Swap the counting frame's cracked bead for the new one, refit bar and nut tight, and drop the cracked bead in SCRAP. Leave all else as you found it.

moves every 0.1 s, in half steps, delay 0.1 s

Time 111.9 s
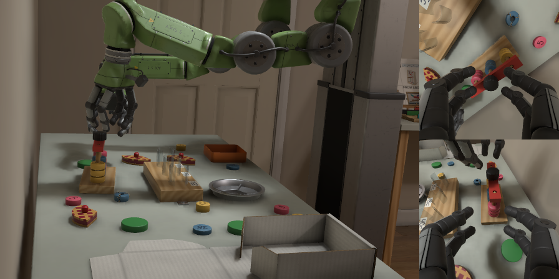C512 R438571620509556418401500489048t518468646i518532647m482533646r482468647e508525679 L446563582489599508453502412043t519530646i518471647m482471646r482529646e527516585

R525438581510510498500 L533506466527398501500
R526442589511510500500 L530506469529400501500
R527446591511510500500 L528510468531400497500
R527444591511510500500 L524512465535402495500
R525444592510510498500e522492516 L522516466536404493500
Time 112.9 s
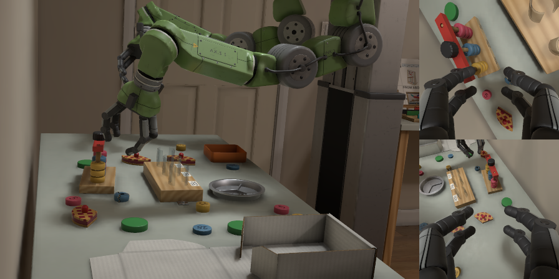C512 R449542665493569428400500509048t518468646i518532647m482532647r482468647e525519689 L456570566466590526588541477043t519530646i518471647m482471646r482529646e549522579

R512478536e497492508 L504534479540426487500e507506495
R505492517502502499500 L500538480544422485500
R502498505 L497542484547420484500
L496544486549422483500
L496540486546430484500
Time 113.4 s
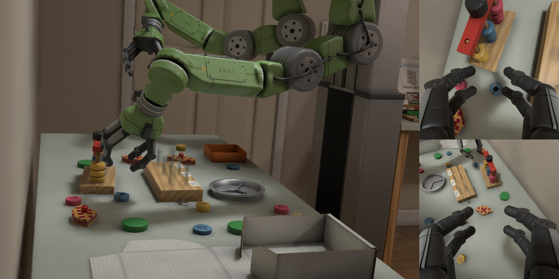C512 R451539672492571430401500512048t518468646i518532647m482532647r482468647e525517690 L456581561455583534579518559043t519530646i518471647m482471646r482529646e552523576

L500530489536448487500
L501520493525466491500
L501508497512484497500
hold
hold
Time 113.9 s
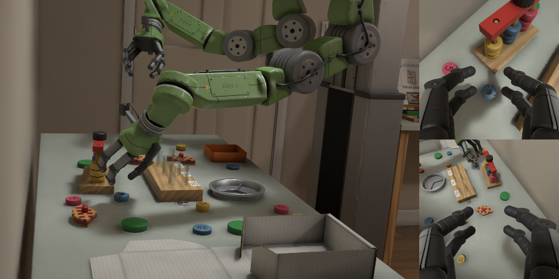C512 R451539672492571430401500512048t518468646i518532647m482532647r482468647e525517690 L455586559451579537560500580043t519530646i518471647m482471646r482529646e552524575

hold
hold
R502498499
R504498498 L503498501
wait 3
L502506499
L502514499
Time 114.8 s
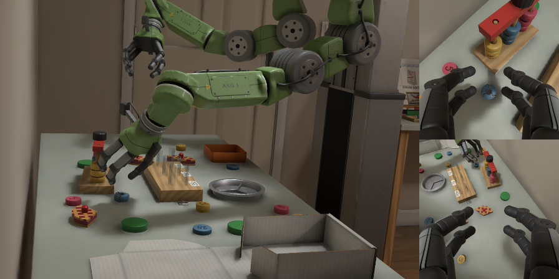C512 R451538671492571430401500512048t518468646i518532647m482532647r482468647e525517690 L455585559451579537560500580043t519530646i518471647m482471646r482529646e552524575

L502526499
L502532499
L503534501500498500500
L503530501
L503522501
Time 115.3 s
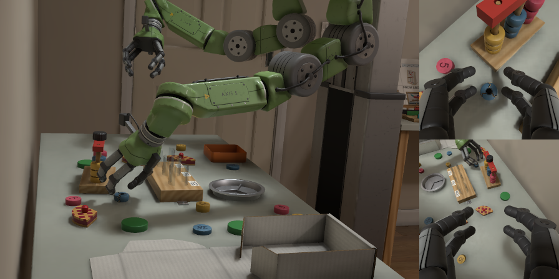C512 R451538671492571430401500512048t518468646i518532647m482532647r482468647e525517690 L455593559451579537560500580043t519530646i518471647m482471646r482529646e551526575

L502512499t500498500i500503500m500502500r500497500
L502506499t500496500i500505500m500504500r500495500
L502502499t500496500i500505500
Lt500496500i500505500m500504500r500495500
L503500501t500496500i500505500m500504500r500495500
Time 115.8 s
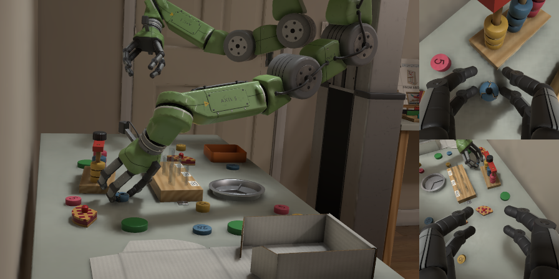C512 R451538671492571430401500512048t518468646i518532647m482532647r482468647e525517690 L455596559451579537559500580036t519527646i518474647m482474646r482526646e551527575

Lt500496500m500504500
Lt499500500i500501500m500500501r500499500
Lt500497499i500506498m500506499r500493498
Lt500492497i500513495m500513495r500486495
L502496499t500486495i500520492m500521492r500478492
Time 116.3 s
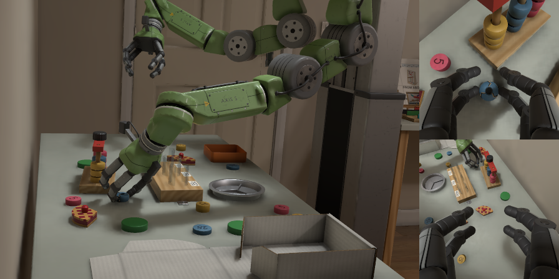C512 R451538671492571430401500512048t518468646i518532647m482532647r482468647e525517690 L455596559451579537559500580025t519522646i518481646m482477646r482522646e551527575

L502490499
L500474500t500494498i500509497r500480493
L501460502500502500500t500509505i500484507m500501501r500500501
L505442507497506499500t500510505
L507430512495512498500m500502501
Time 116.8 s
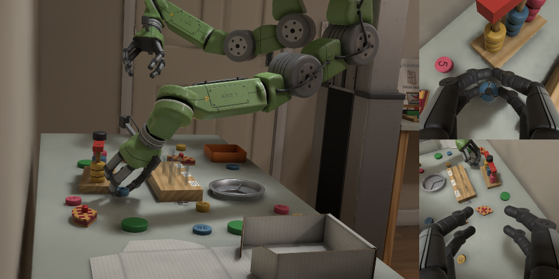C512 R451538671492571430401500512048t518468646i518532647m482532647r482468647e525517690 L455591559451579537560500580001t519512643i518495641m482478646r482521646e551526575

L513424525494520496500
L520428541491526495500m500504500
L531442561490532493500i500499500r500497500
L539458579490534493500m500504499
L547476591492536492500m500504499e521504528
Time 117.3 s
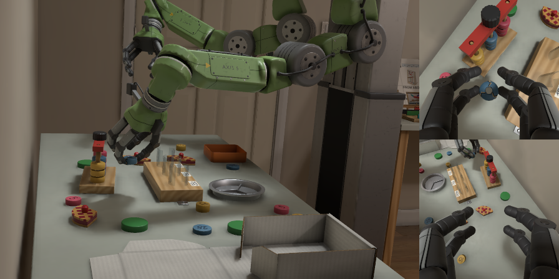C512 R451538671492571430401500512048t518468646i518532647m482532647r482468647e525517690 L460574568460583539573503568024t519520647i518480647m482478648r482523647e554520578

L552486597492536492500m500505499r500496499
L552496599495536493500
L552496599497538493500m500505498r500495498
L554500599497538493500r500494498
L554500599499538494500
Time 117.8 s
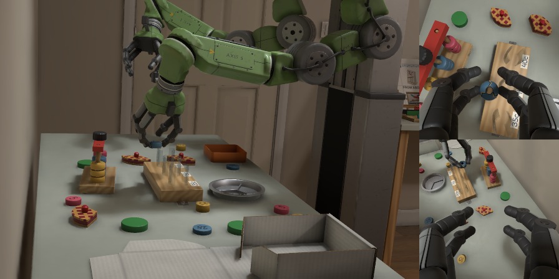C512 R451538672492571430401500512048t518468646i518532647m482532647r482468647e525518690 L474571595480588543592502539024t519520647i518480647m482479647r482523647e562519587

L554502599502538495500m500505498r500494498
L554500599502538495500
R502498499 L554502599502538495500m500506498r500493498
L554500599505538496500
L555502596507536495500
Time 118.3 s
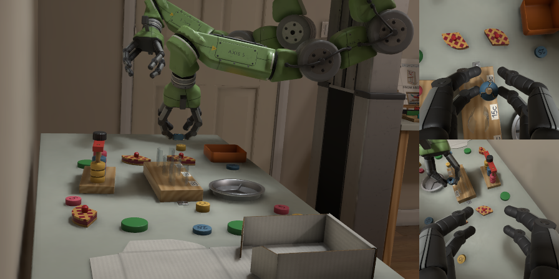C512 R451538671492571430401500512048t518468646i518532647m482532647r482468647e525518690 L487571620498589546600498508024t519520647i518480647m482478647r482522647e566518590

L555504596507536495500m500507498r500493498
L555510596509538496500
L554518594511538495500
L552524593512536497500r500492498
L552530593514536496500m500508498
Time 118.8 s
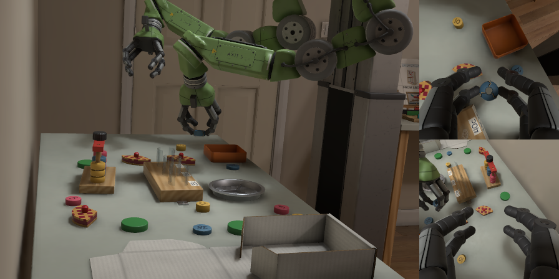C512 R451538671492571430401500512048t518468646i518532647m482532647r482468647e525518690 L499573642515586549598495479024t519520647i518480647m482478647r482522647e565518592

L554532592515536495500
L554534592516536497500
L550532585516532497500r500491497
L544528575514528498500m500509498
L533520555513520499500
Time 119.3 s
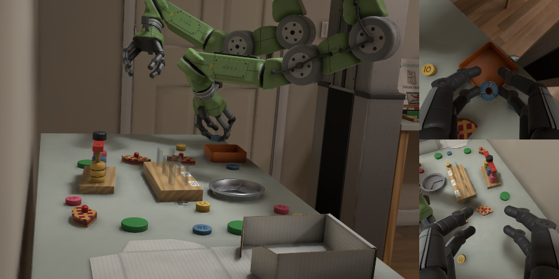C512 R451538672492571430401500512048t518468646i518532647m482532647r482468647e525518690 L512581665533580551586497449024t519520647i518480647m482478647r482522647e560522598

L522514536509512500500
L512508517504506500500
Lm500510497
hold
hold
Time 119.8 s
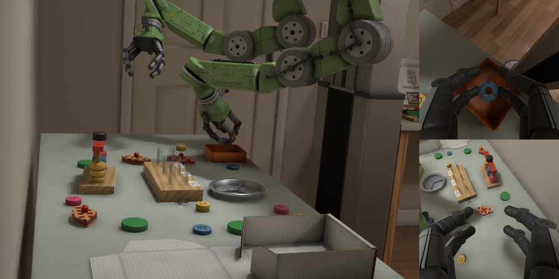C512 R451538672492571430401500512048t518468646i518532647m482532647r482468647e525518690 L517584674539576552580500440024t519520647i518480647m482478647r482521647e557524601

Lr500491498
Lm500511497
L503502501
L505506502r500490497
L507514501
L507520501r500489497
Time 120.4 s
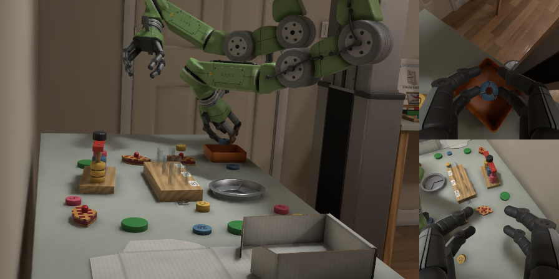C512 R451538672492571430401500512048t518468646i518532647m482532647r482468647e525518690 L517585674539576552580500440024t519520647i518480647m482479647r482522647e558524601

L505522502
L505522502t500503500i500498500m500508497r500491497
L504516500t500508500i500492500m500502497r500497497
L502510499t500509500i500491500m500499497r500500497
L502504499m500498498r500502498
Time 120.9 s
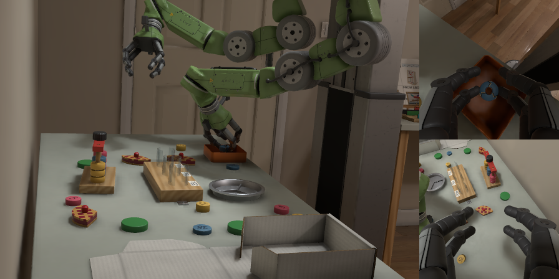C512 R451539672492571430401500512048t518468646i518532647m482532647r482468647e525518690 L518590675539576552580500440029t519523647i518478647m482478646r482522647e557526602

Lm500498499r500503499
Lm500497500r500503500
Lm500495502r500505502
Lm500495502r500505502
hold
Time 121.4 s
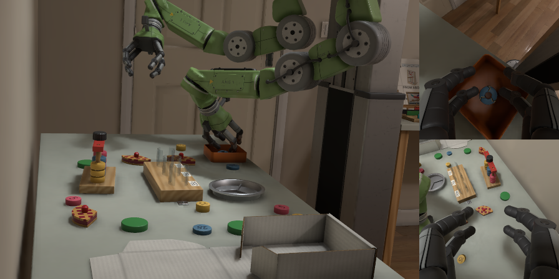C512 R451538672492571430401500512048t518468646i518532647m482532647r482468647e525518690 L518591675539576552580500440043t519530647i518470647m482474645r482526645e557526602

hold
hold
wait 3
L502492499
L501482497
L504464494
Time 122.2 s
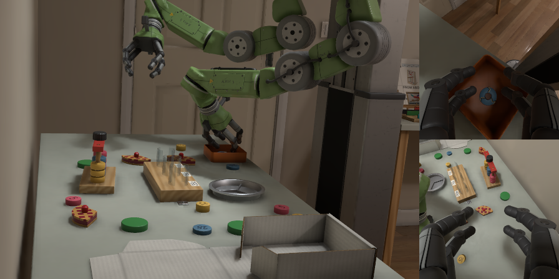C512 R451539672492571430401500512048t518468646i518532647m482532647r482468647e525518690 L518590675539576552580500440043t519530647i518470647m482471646r482529647e557526602

L510450489
L518436477
L528430464e534482474
L533428455e542492471
L535434454e542498471
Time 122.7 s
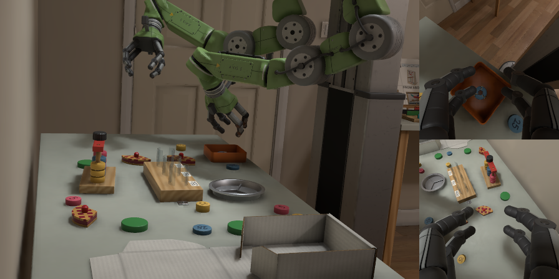C512 R451538672492571430401500512048t518468646i518532647m482532647r482468647e525518690 L523573668538577552581500441043t519530647i518470647m482471646r482529647e565522596

L528452464
L519468474
L511486486
L505494496
hold
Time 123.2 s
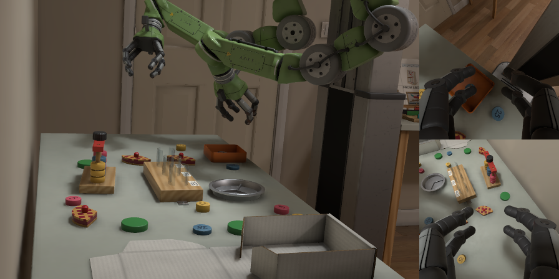C512 R451538672492571430401500512048t518468646i518532647m482532647r482468647e525518690 L527566663538576552580500440043t519530647i518470647m482471646r482529647e570520593

hold
hold
hold
hold
hold
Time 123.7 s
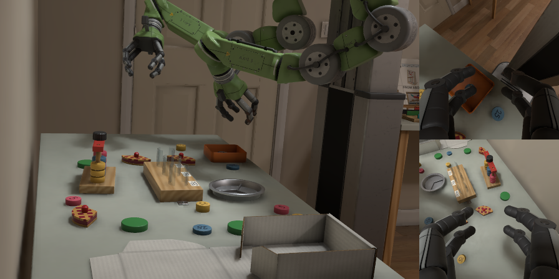C512 R451538672492571430401500512048t518468646i518532647m482532647r482468647e525518690 L527566663539576552580500440043t519530647i518470647m482471646r482529647e570520593

hold
hold
hold
hold
hold
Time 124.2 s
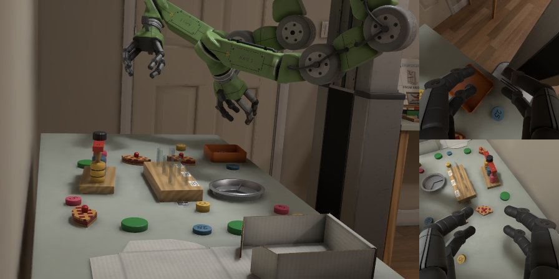C512 R451538672492571430401500512048t518468646i518532647m482532647r482468647e525518690 L527566663539576552580500440043t519530647i518470647m482471646r482529647e570520593

done
